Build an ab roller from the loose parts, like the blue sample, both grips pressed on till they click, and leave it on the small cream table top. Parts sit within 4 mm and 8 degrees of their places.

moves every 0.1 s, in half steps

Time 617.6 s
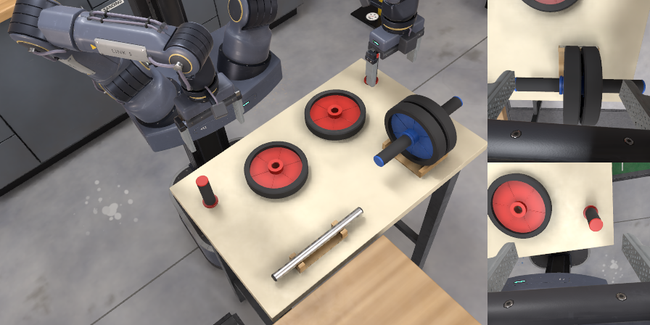C554 R459689406500600500415500447110e386626433 L558700448500600500585500553110e519627514

R499498502500500500460 L499498502500500500460
R496502503500500500460 L496500498500498500460
R495508502500500500460 L491504491500494500460
R485526504 L476510471498480499500
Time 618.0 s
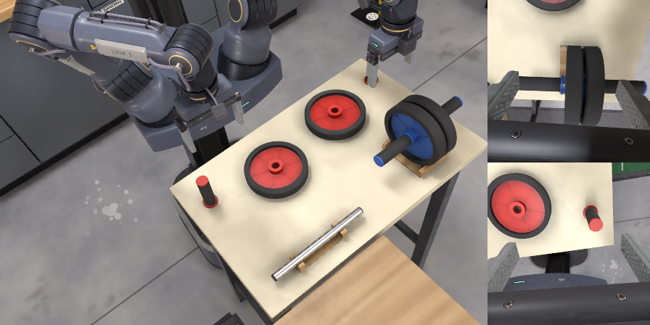C554 R459691406500600500415500447100e385626433 L557700446500600500583500556094e519627514

R471550504500500500460 L459520446496464500460
R460576505500500500461 L442528422495450502463
R450596507 L430534405495440502500
R445604509 L426536399493436501500
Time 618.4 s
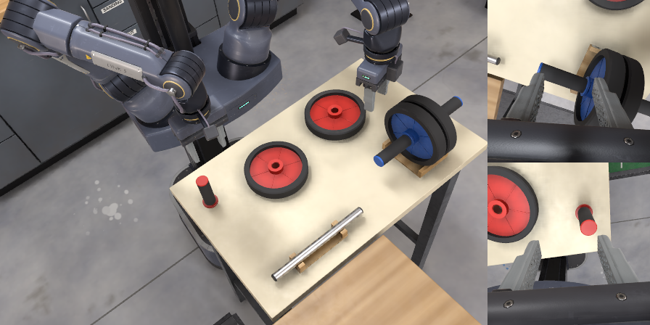C554 R450707407500600500415500447054e381626434 L545707429500600497557503582050e518629504

R445606509 L425538396493434501500
R449596509 L427538397493432501500
R458582509 L428538400493432501500
R468558507 L426538399491432500500
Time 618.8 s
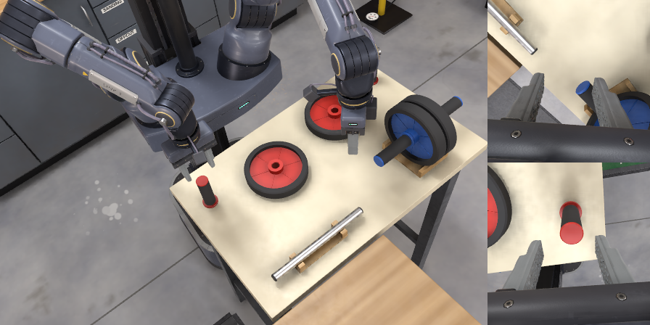C554 R441727408500600500415500447054e379627434 L530715408502600493512507599050e512633487

R482532505 L428536400491434500500
R492512503 L429538398493434501500
L430538401493434501500
R499500502 L433536407493438501500
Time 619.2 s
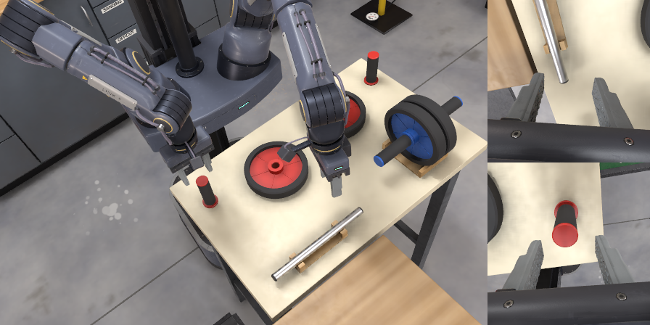C554 R439730409500600500415500447054e379627433 L515723386506599490466511593050e501642469

L440530416493444501500
L457522440496458500500
L474512466496476500500
L490504484496488500500
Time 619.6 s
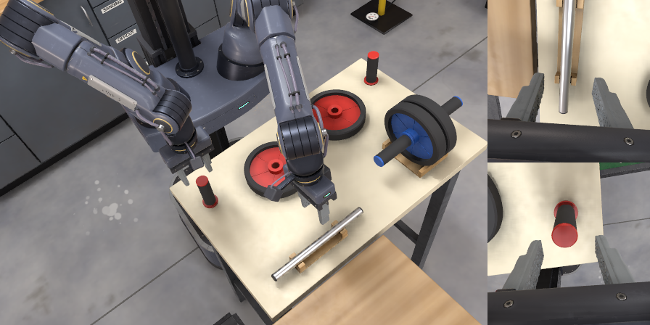C554 R439730408500600500415500447054e379627433 L507727375508599489443514581050e492653458

hold
L501500503500500500500
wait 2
L501498503
hold
R500496504
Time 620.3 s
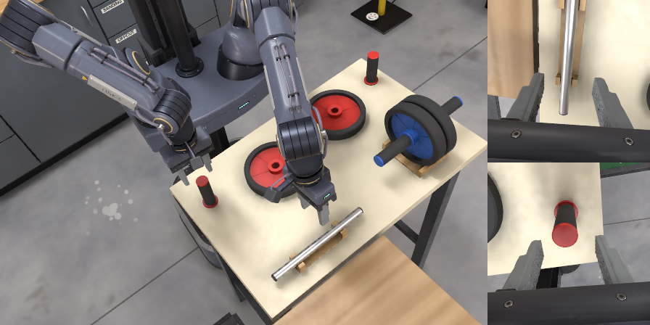C554 R439730409500600500415500447054e379627433 L507727375508599489443514581050e492653458

hold
hold
hold
R502508501 L498508499500500500485
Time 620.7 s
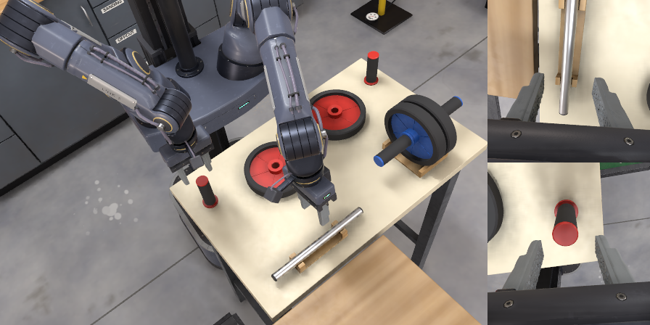C554 R439729409500600500415500447054e379627433 L507727375508599489443514581050e492653458

R504520502 L498522495
R505540503 L500546491
R505556503e518524458 L501566489
R503570504e524530449 L502580490
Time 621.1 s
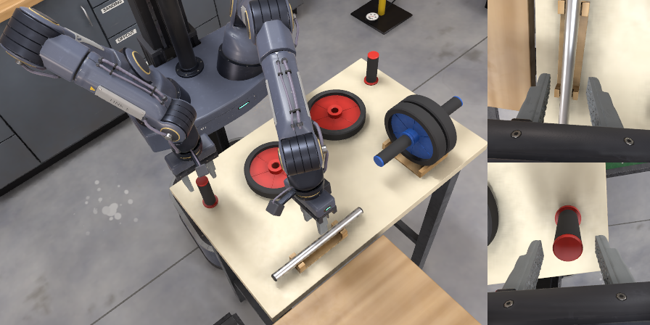C554 R440739409500600500415500447054e382630428 L507738372508599489443514581035e492658454

R500576504 L504586491
R501566503 L505576494
R501552503 L506562496
R501536503 L504542497
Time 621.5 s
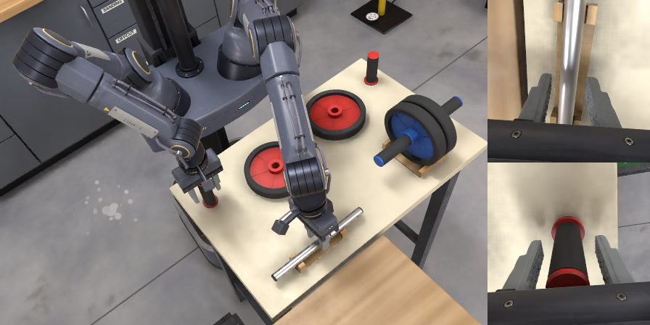C554 R440752409500600500415500447054e388635419 L508753370508599489443513581035e493667450

R501524503 L503528499
R501512503 L502514501
hold
hold
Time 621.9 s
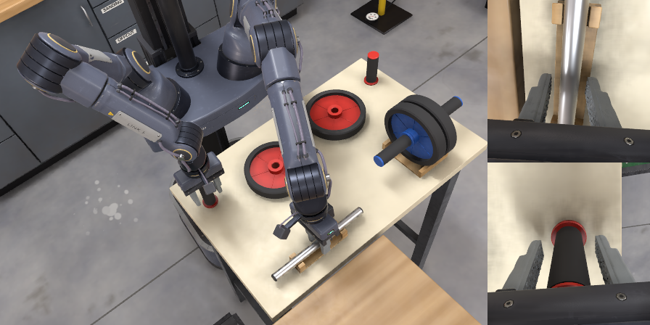C554 R440755409500600500415500447054e389637417 L508756370508599489443514581035e493670449

R499498502500500500460 L500498504500498500465
R499498502500500500460
R499498502500500500460
R501498503500500500460
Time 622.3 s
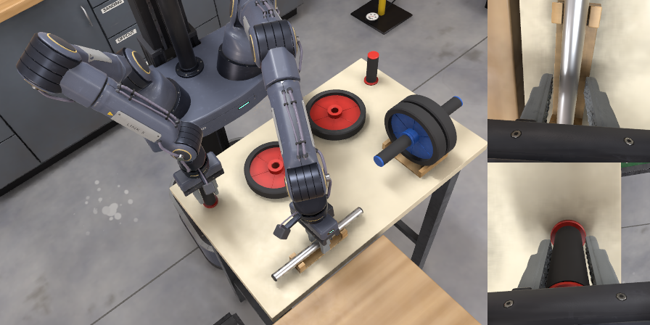C554 R440755409500600500415500447031e389637417 L508756370508599489442514580025e493670449

R501498503500500500466
hold
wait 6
L500496504
hold
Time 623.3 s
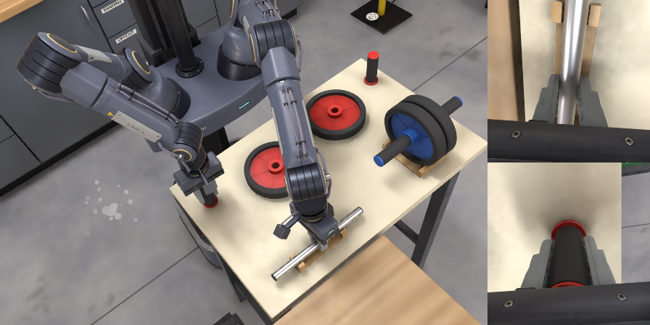C554 R440755409500600500415500447030e389637417 L508756370508599489442513580018e493670449

hold
hold
R499488502 L501486503
R501474503 L501474503
R504452502502498496500 L501450503
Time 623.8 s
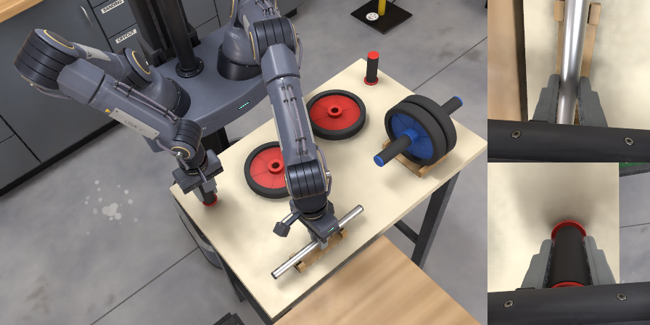C554 R440751409500600500415500447030e388636418 L508753370508599489442514580018e493668450

R509436500503498493500 L500434504
R523436493513498482500 L503428512
R542446486523498471500 L507438528
R557452478532496460500e450534470 L516444552500498500500
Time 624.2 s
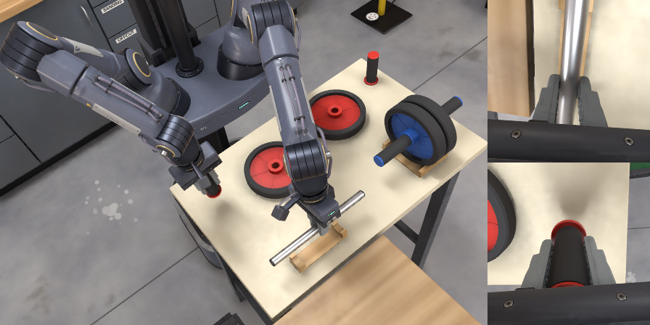C554 R446739406515598512418519446030e380634422 L509740374508599489442514580018e493660454

R567450474538494452500 L524442575500496500500
R569448475540494448500 L529436593500494500500e522408575
R572446474541494446500 L531428603500494500500
R570444473539496445500 L530426605500494500500
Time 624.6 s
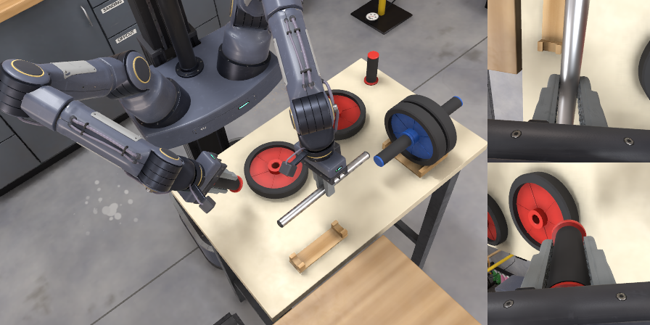C554 R460729401547580539435561454030e371646412 L515727392509599488439515578018e497641469

R568442472539496445500 L533428604502492501500
R567440470541494446500 L532426606502492501500
R566440472541494446500 L533428604502494501500
R566438472541494446500 L529436593500494500500
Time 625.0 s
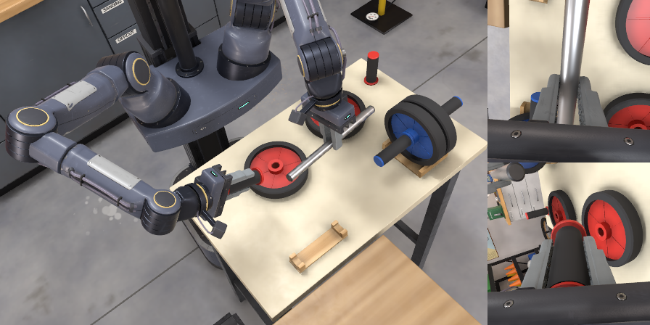C554 R474716394569543559466590474030e369666400 L522713413509599489435514575018e499627489

R562440472540494448500e530620450 L523448577
R557446474537496453500e539612459 L516464552503496499500
R546454477531496462500 L510480527
R531468486521498474500 L504492511
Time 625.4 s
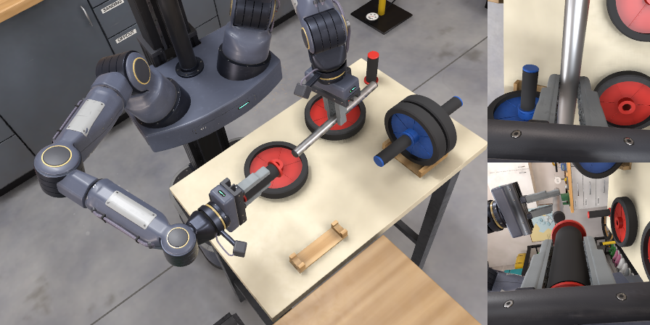C554 R484707388574508567493600495030e376687392 L524707422510599490434514573018e500623500

R516482494511498485500
R508492502
hold
hold
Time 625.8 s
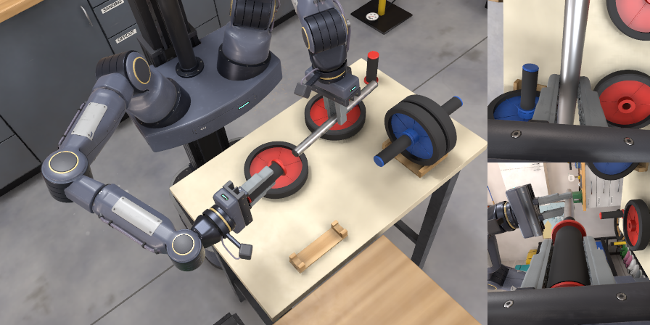C554 R486704387574500568500600500030e378691390 L525707422510599490434514574018e500623500

hold
L491496496
L480496486
L465496475
L459498470
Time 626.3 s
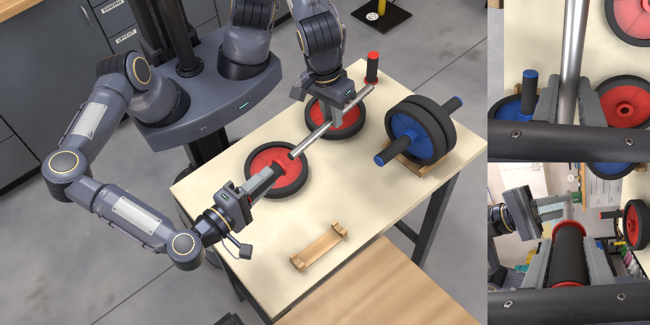C554 R486705387574500568500600500030e378691390 L521706419510599490434514573018e499623498

R499498502 L463496471
L472498476
L470496475
L462498469
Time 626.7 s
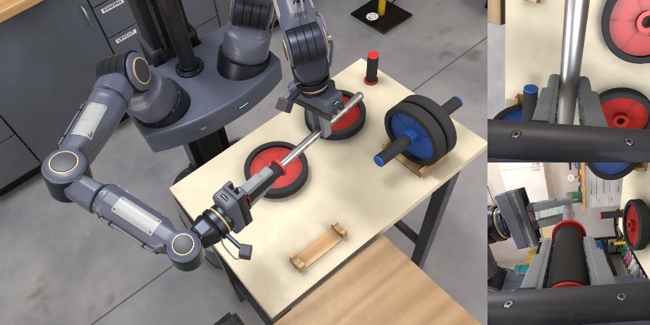C554 R486704387574500568500600500030e378691390 L514706413510599491433514573018e496624493

L447496457
L440498450
L441498448
L446498455
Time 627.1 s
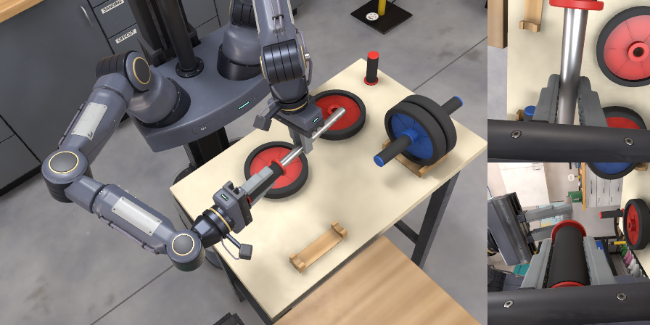C554 R486704387573500568500600500030e378691390 L504706404510599491433514573018e490628484

L459496465
L466496473
L474496481
L471496482
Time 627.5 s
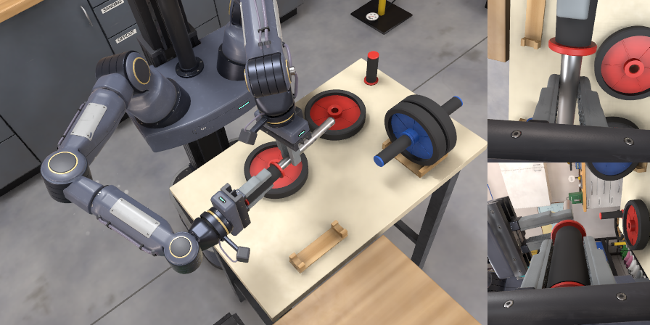C554 R484705386574499567500600501030e378692391 L497707397511599491433514573018e487631479

L476496486
hold
L486494496
L491494500
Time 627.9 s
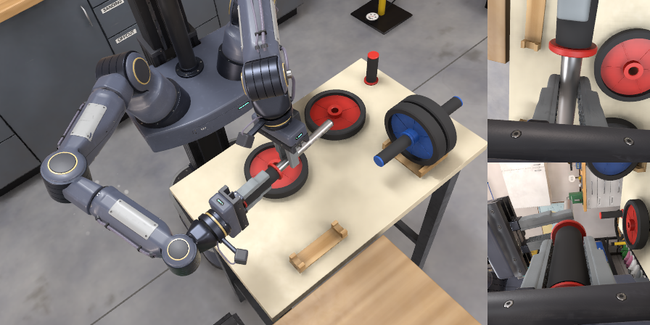C554 R484705385574499567500600501030e377692391 L496707396511599492433513573018e486631478

L502494510
L509494518
L513494519
L510496516
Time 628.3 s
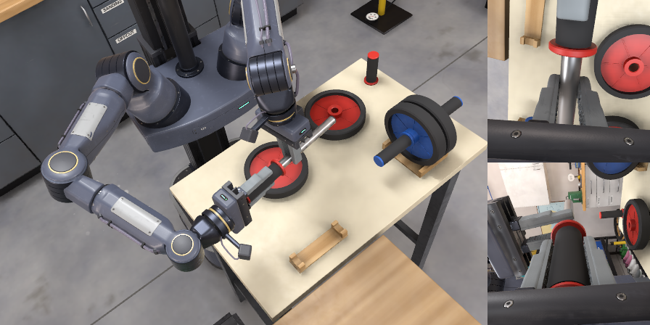C554 R485704387574500568500600500030e378691391 L498707398510599491433514573018e487630480

L508496511
R498500499500502500500
hold
hold
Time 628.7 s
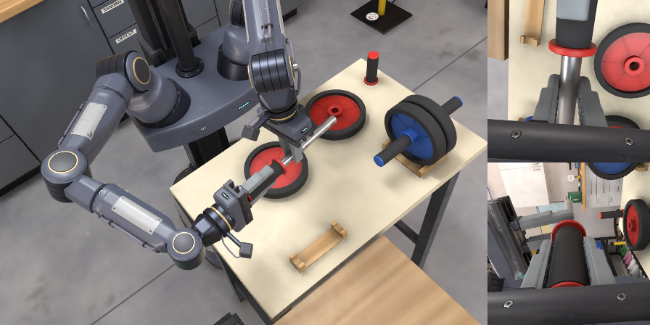C554 R486704388574500568500600500030e378691391 L499707399510599491433514573018e488629481

L503496504
L499498502500500500538
L499498502
hold
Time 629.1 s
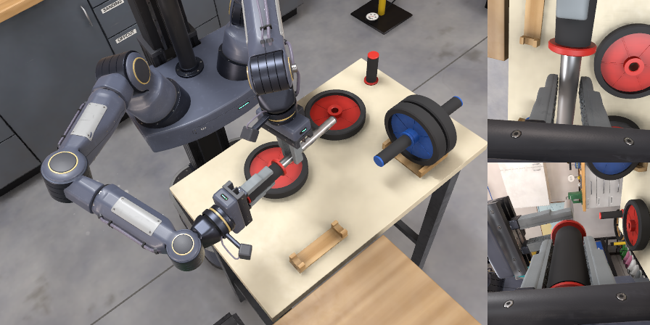C554 R486705387574500567500600500030e378691391 L498707399510599491433514573029e488630480

hold
hold
hold
L501498503
L500490504
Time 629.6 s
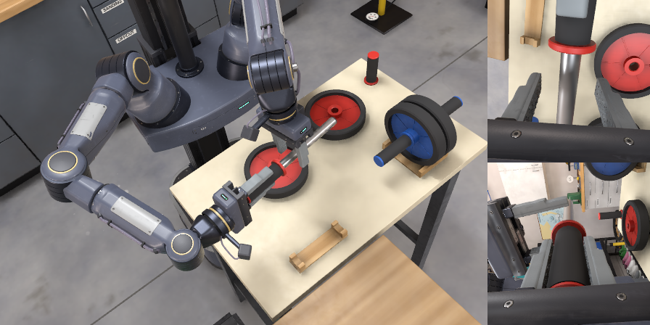C554 R486705387574500567500600500030e378691391 L498706399510599491433514573056e488630481

L497478505
L497452507
L495432511
L494420517
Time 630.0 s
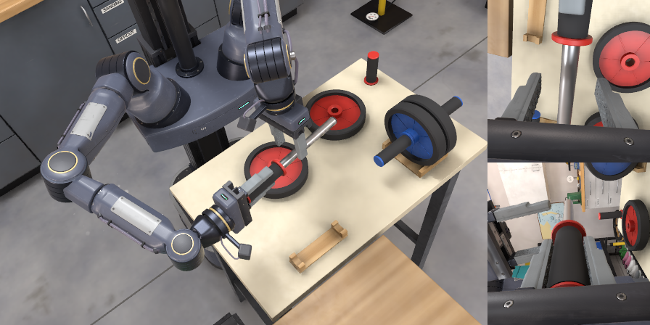C554 R486705387574500567500600500030e378691391 L498698399510599490433514573056e487628483

L499426526
L512454541501500503500
L524484558
L533510575503500504500
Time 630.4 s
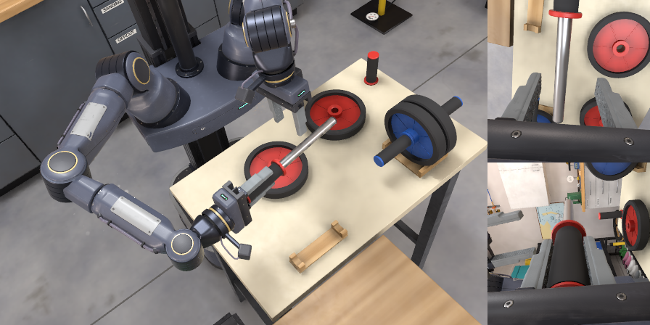C554 R486705387574500567500600500030e378691391 L499688407509599491433513573056e489624491

L540524585503500504500
L542536588505500504500
L543546591505500503500
L540554589505500503500
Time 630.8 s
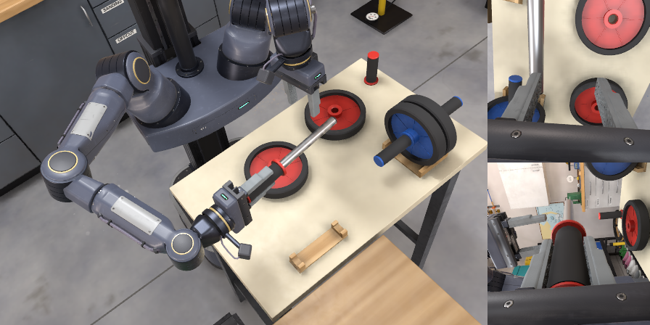C554 R486705387574500567500600500030e378691391 L508695424506600493433509574056e495620505

L542560590503500504500
L542568588503500504500
L542576590505500504500
L540586589505500504500
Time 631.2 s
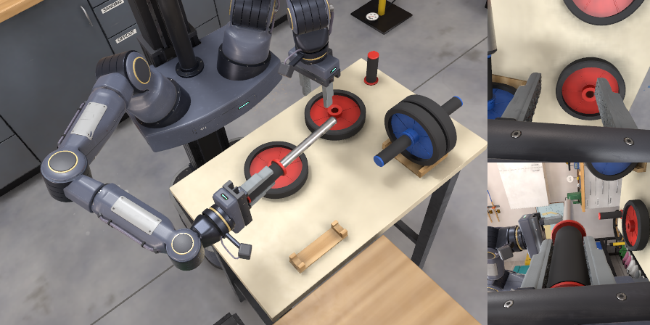C554 R486705387574500567500600500030e378691391 L515708440504600495433506574056e500619515

L541592588503500504500
L542600588504500502500
L540606589505500503500
L534600578
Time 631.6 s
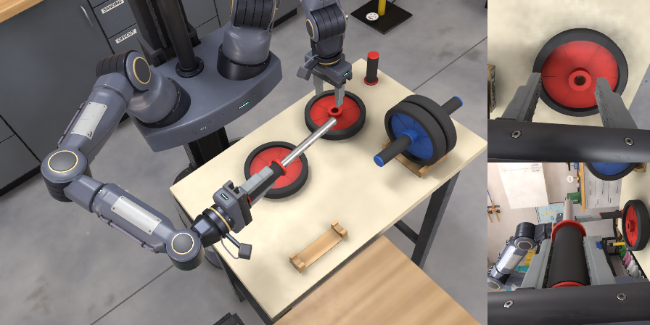C554 R486705387574500567500600500030e378691391 L525730460501600499433502574056e504620517

L527586564503500504500
L518556542
L510530525
L502510510
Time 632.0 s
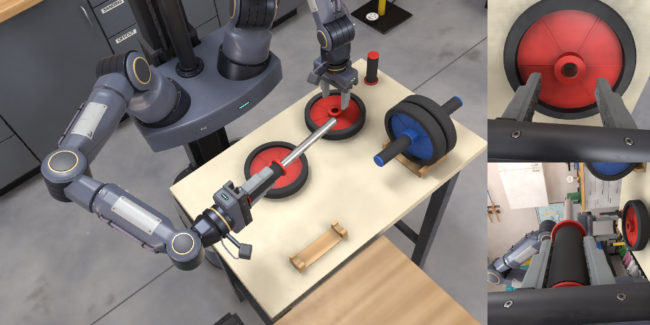C554 R486705387574500567500600500030e378691391 L529743469500600500433500574056e508622512

hold
hold
hold
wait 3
L500500500
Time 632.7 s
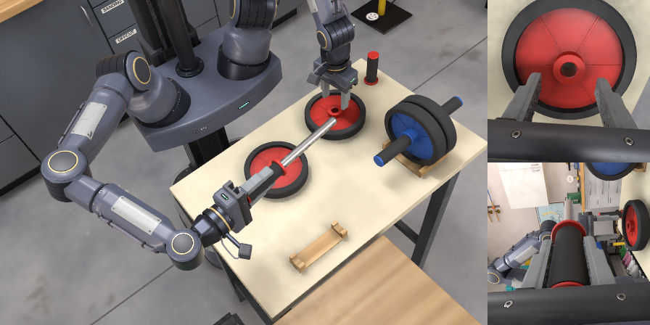C554 R486705387574500567500600500030e378691391 L529744470500600500433500574056e508622512

hold
hold
hold
L498510504
L498522504
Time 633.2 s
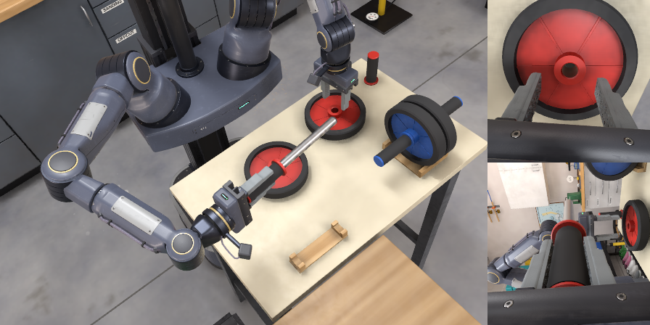C554 R486705387574500567500600500030e378691391 L529745469500600500433500574056e508622511

L498538504
L498546504
L498544504
L498530504
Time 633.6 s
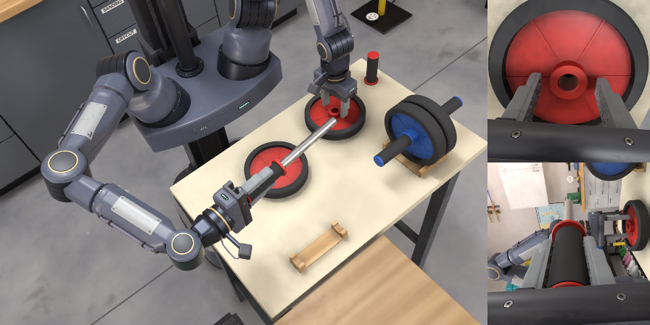C554 R486705387574500567500600500030e378691391 L529753470500600500433500574056e511626503

L499514502
hold
hold
L499500502500500500460
L499500502500500500460
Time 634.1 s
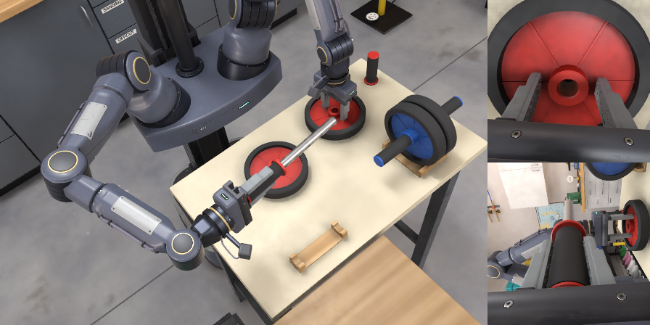C554 R486705387574500567500600500030e378691391 L529755470500600500433500574056e512627501

L499498502500498500460
L501498503
L501498503500500500460
L501500503500500500490
L499500502500500500490
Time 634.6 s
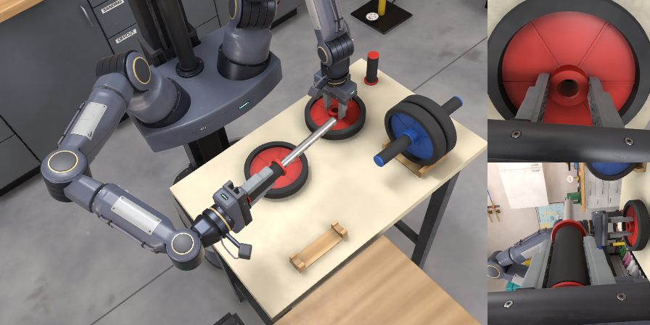C554 R486705387574500567500600500030e378691391 L529755470500600500432500574039e512627501

L499500502500500500490
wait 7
L499488502
L499474502
L500446500497500501500e491480553
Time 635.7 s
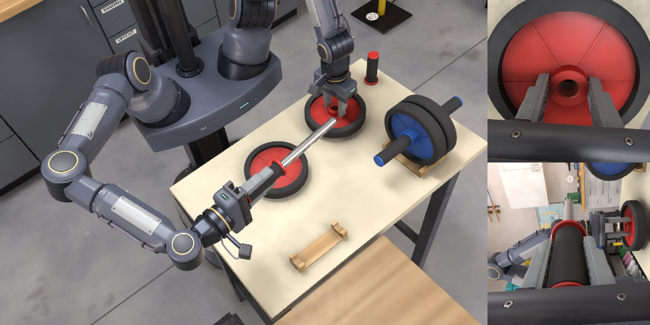C554 R486705387574500567500600500030e378691391 L529752470500600500433499574039e511626503

L500424496496500505500
L502422486487500514500
L504434473477500525500
L507446461467500537500
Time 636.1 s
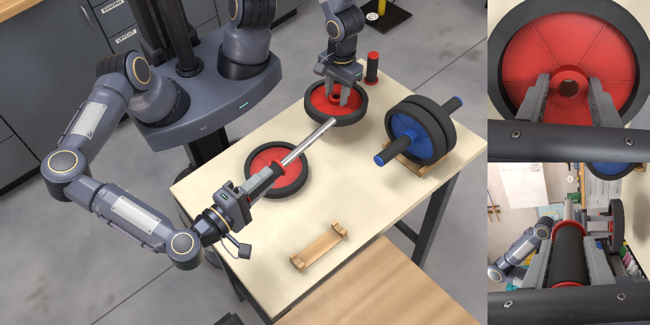C554 R486705387574500567500600500030e378691391 L529737466487599489433500574039e511622518

L508450451459500545500
L509452447456500548500
L510448445455500549500
L510446445454500551500
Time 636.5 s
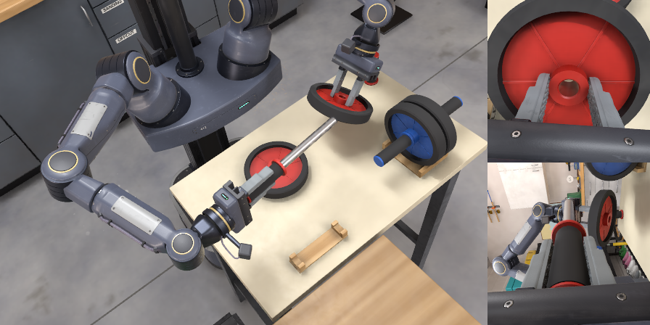C554 R486705387574500567500600500030e378691391 L531727455456581461433499574039e518625521

L511444443452500550500
L512444446452500550500
L512444450455500549500
L514444451455498549500
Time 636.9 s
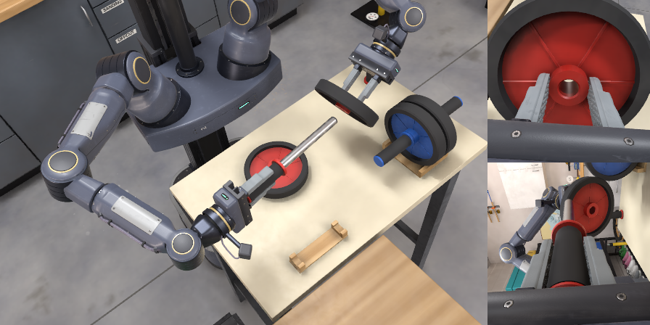C554 R486705387574501567500600500030e378691391 L534716443433544440433500575039e530634517

L515442454455498549500
L513446458459500545500
L507454461467500537500
L487470461477500525500
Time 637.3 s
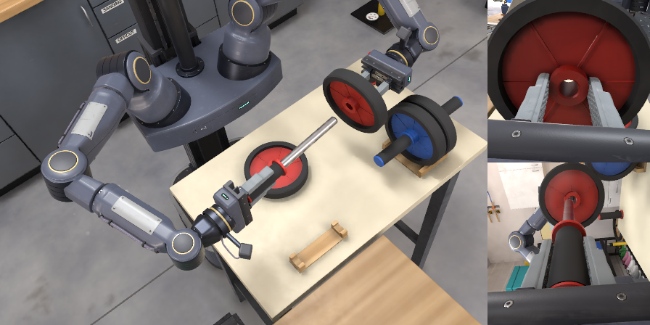C554 R486705387574501567500600500030e378691391 L536706434426506433433500574039e541645513

L469484459487500514500
L462492464495500506500
L471496477
L485498491
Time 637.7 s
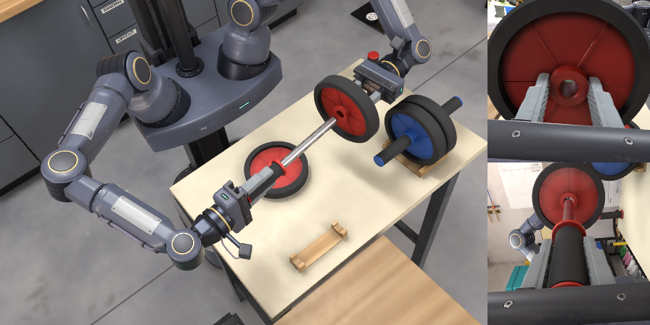C554 R486705387574500567500600500030e378691391 L530705428426500433433500574039e542647510

hold
hold
hold
L491498496
L482498487
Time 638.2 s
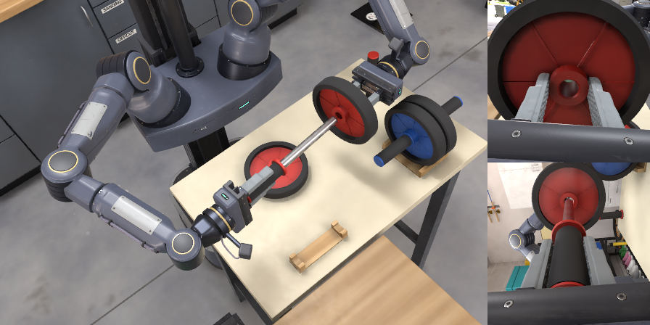C554 R486705387574501567500600500030e378691391 L529705427426500433433500574039e542647510

L475496482499502502500
L474496479
L465498470
L453498460
